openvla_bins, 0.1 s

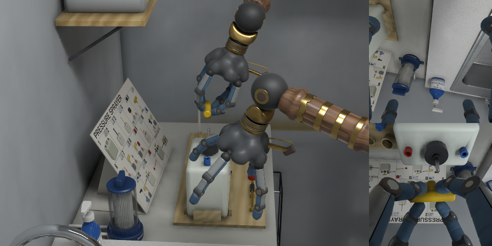R 72 -51 1762, -37 82 44, -72 5 -69, 28, tips 0 -22 179, 25 0 178, -1 26 178, -29 1 178. L 99 148 1503, -31 77 56, 67 59 -45, 195, tips 0 110 179, 110 0 179, 0 -110 179, -110 0 179. Base. Camera 1084, -3 -89 -45

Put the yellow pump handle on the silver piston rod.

128 134 127 129 128 127 17 128 128 128 128 128 128 128 128 128 128 128 128 128 128 128 128 128 128 255 128 128 128 128 128 128 128 128 128 128 128 128 128 128 128
